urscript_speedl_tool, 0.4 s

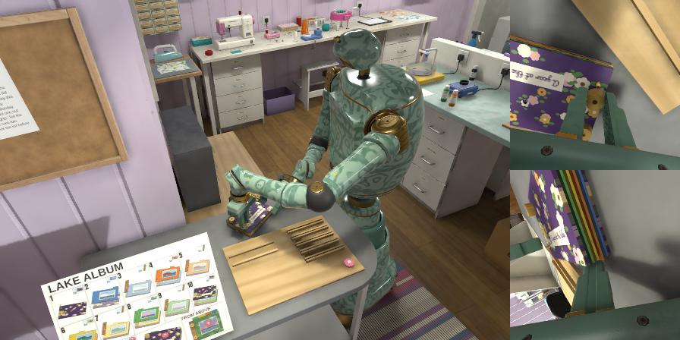R 19 916 971, -62 54 -56, 40 84 37, 0. L -99 880 887, 1 100 0, -55 1 -84, 19. Base. Camera 936, -4 59 81, 100 7 0

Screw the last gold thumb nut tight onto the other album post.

speedl(in_tool([0.000, 0.000, 0.000, 0.00, 0.00, 0.00]), a=5) # right
rq_move(255) # right
speedl(in_tool([0.018, 0.003, 0.002, 0.00, 0.00, 0.00]), a=5) # left
rq_move(255) # left
set_base([0.000, 0.000, 0.000])
